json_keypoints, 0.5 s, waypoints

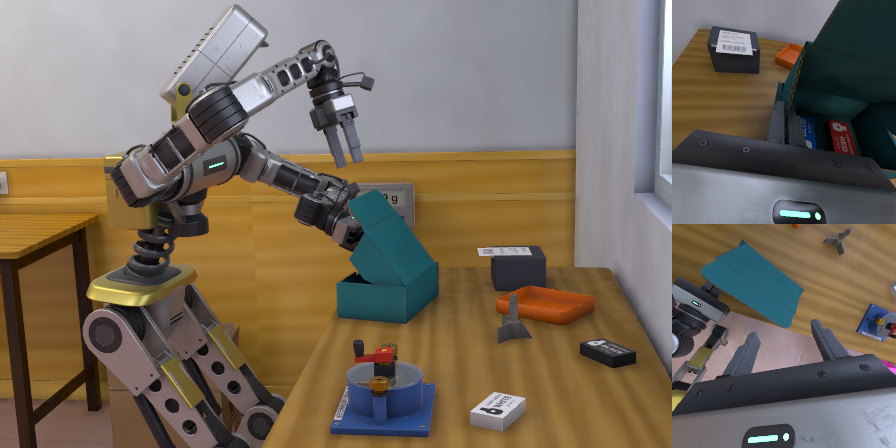R 446 -92 317, 30 -4 -95, 64 -73 23, 72. L 491 63 103, 93 -10 -36, -11 -99 0, 2. Base. Camera 967 -1810 543, -30 93 -20, 95 30 -4
{"right": {"points": [410.9, -87.8, 431.1, 416.8, -58.7, 306.0, 476.0, -126.1, 327.1]}, "left": {"points": [379.8, 75.5, 146.3, 489.9, 52.3, 103.3, 492.4, 74.4, 103.4]}, "base": [0.0, 0.0, 0.000]}

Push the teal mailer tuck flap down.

{"right": {"points": [515.1, -71.3, 384.4, 469.5, -62.0, 264.6, 559.6, -81.4, 264.3]}, "left": {"points": [379.8, 75.9, 145.7, 490.1, 53.5, 102.9, 492.3, 73.5, 102.9]}}
